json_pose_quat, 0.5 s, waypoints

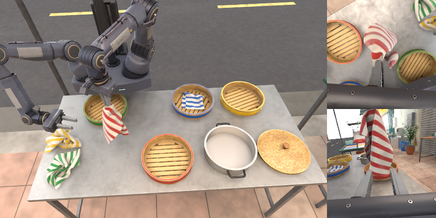R 454 -155 971, 29 96 -1, 96 -29 0, 34. L 487 50 1137, 0 0 -100, -54 -84 0, 2. Base. Camera 1113 254 1796, -65 3 -76, 7 100 -2
{"right": {"position": [0.454, -0.155, 0.971], "rotation": [0.420, -0.569, -0.423, -0.566], "gripper": 0.034}, "left": {"position": [0.487, 0.050, 1.137], "rotation": [0.001, 0.960, -0.279, -0.002], "gripper": 0.002}, "base": [0.000, 0.000, 0.000]}

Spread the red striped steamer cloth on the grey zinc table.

{"right": {"position": [0.453, -0.142, 0.981]}, "left": {"rotation": [0.001, 0.996, -0.093, 0.001], "gripper": 0.000}}
